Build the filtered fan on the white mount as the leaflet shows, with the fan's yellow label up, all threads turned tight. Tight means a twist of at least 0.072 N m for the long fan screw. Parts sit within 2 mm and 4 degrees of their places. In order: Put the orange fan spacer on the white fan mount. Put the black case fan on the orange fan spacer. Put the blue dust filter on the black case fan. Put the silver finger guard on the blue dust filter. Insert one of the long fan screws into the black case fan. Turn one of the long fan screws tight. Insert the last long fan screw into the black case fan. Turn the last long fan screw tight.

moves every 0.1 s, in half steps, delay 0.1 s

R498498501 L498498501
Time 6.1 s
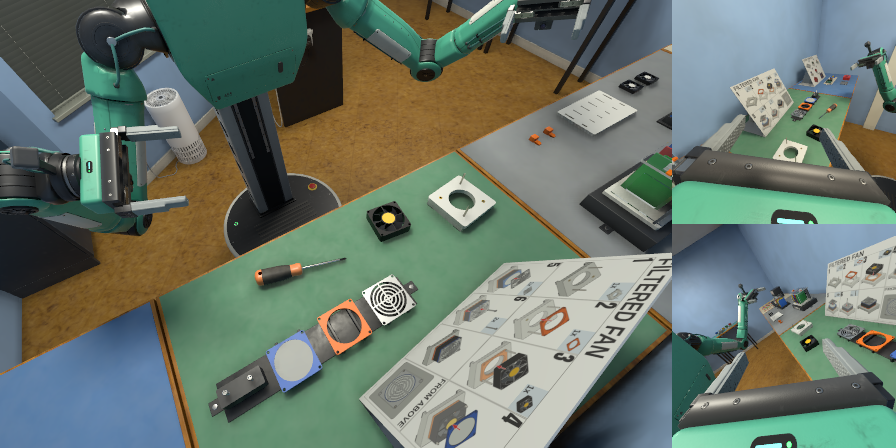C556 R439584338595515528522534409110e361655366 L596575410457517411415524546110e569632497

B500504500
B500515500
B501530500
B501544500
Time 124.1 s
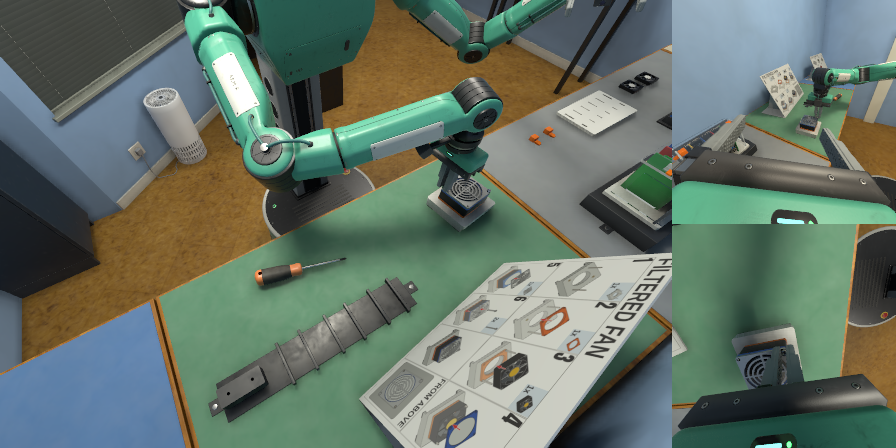C556 R560639369500600500449500586008e469601356 L639575435457517411415524546110e612632522

R498500500500506500508
hold
hold
R498496501
hold
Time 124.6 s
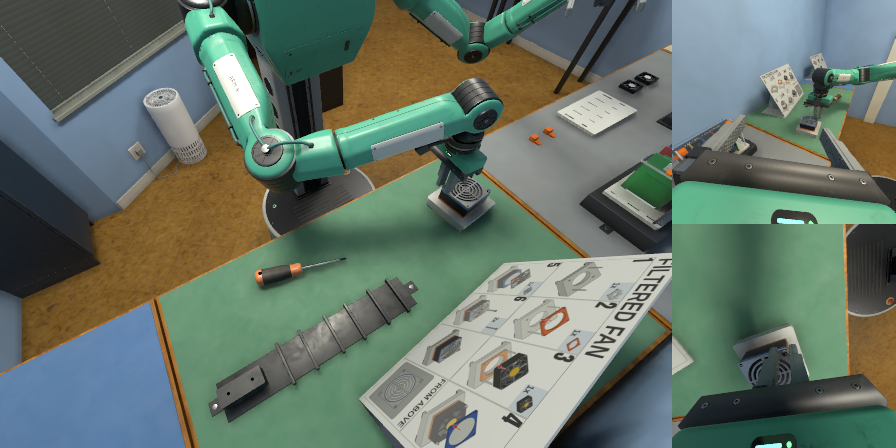C556 R560639369500600499455500589016e470602357 L639575435457517411415524546110e612632522

hold
hold
R498498501500450500500
R498498501500400500500
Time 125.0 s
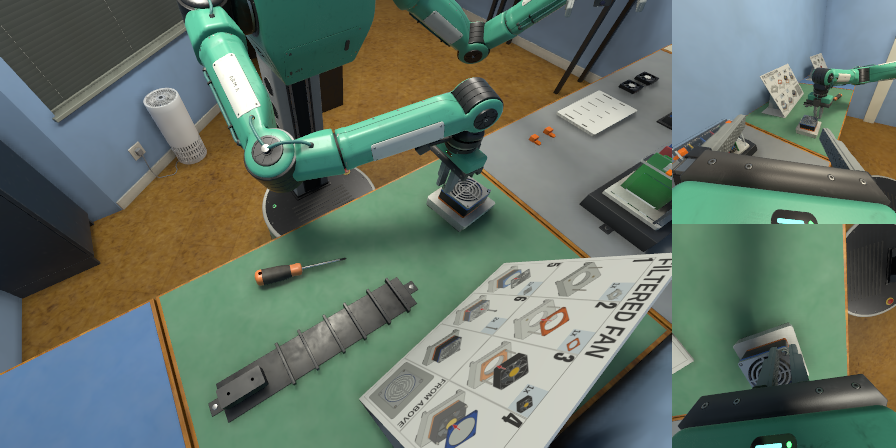C556 R560639369500600500452500588016e470602357 L639575435457517411415524546110e612632522

R498498501500378500500
R498498500500376498500
R498498501500376498500
R496496501498376500500
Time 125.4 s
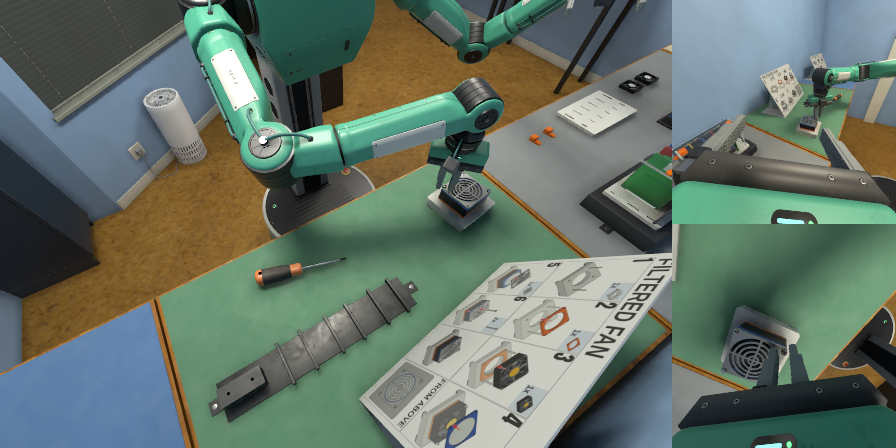C556 R560639369500600500402500520016e469597355 L639575435457517411415524546110e612632522

R498496501498376500500
R498498501500376500500
R498498501500376498500e502490499
R498498501500376498500
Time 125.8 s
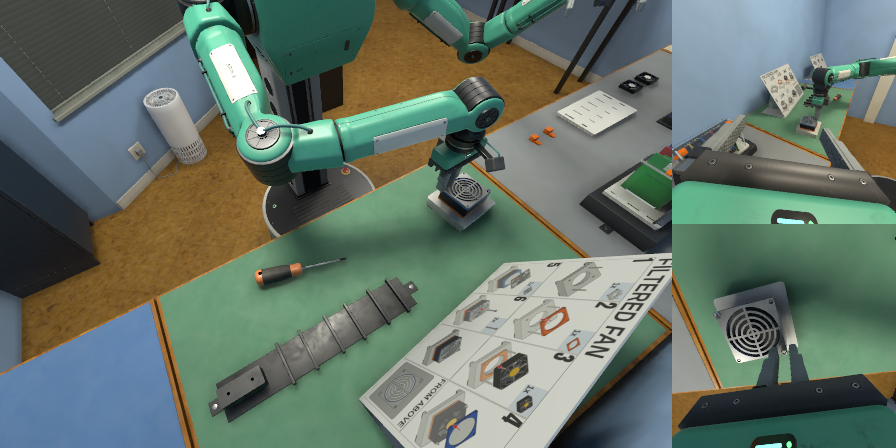C556 R560639369499600500423499436016e469592354 L639575435457517411415524546110e612632522

R498498501500376498500
R498496500498376500500
R498498500498376500500
R498498501500376500500
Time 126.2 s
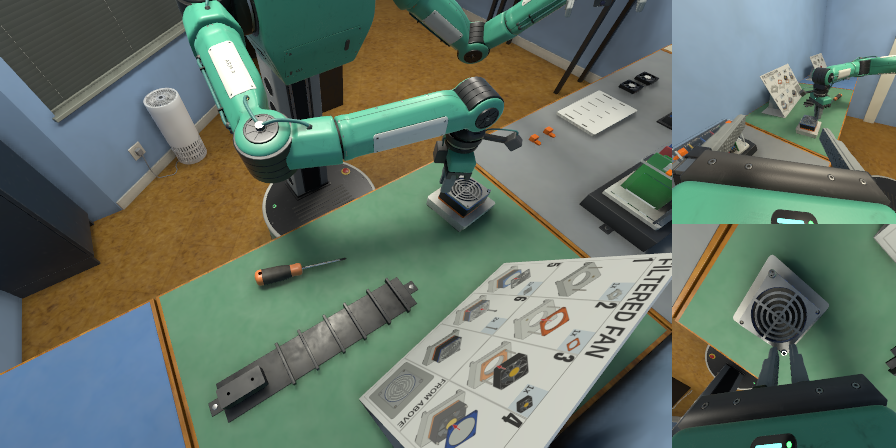C556 R560639369500600499501499400016e469590353 L639575435457517411415524546110e612632522

R496498501500376500500
R496496501500376498500
R498496501500376498500
R498498501500376500500
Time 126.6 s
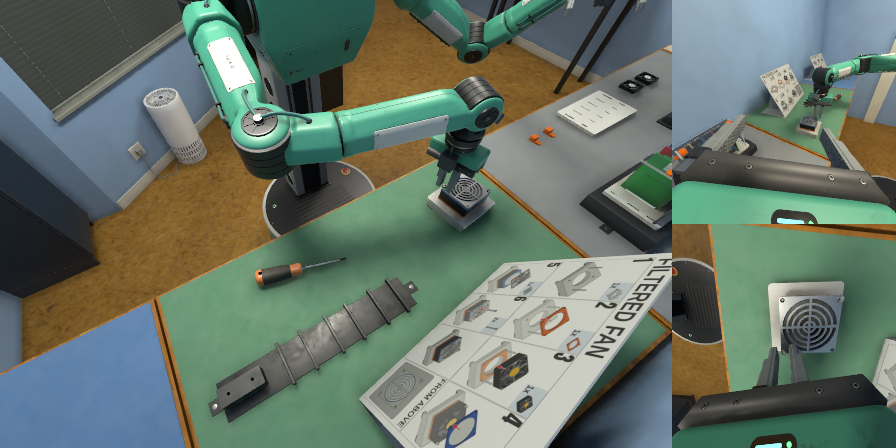C556 R560639369500600500578500438016e469586353 L639575435457517411415524546110e612632522

R498498501498376500500
R498498501498376500500
R498498501500376500500e504496501
R498498501500376500500
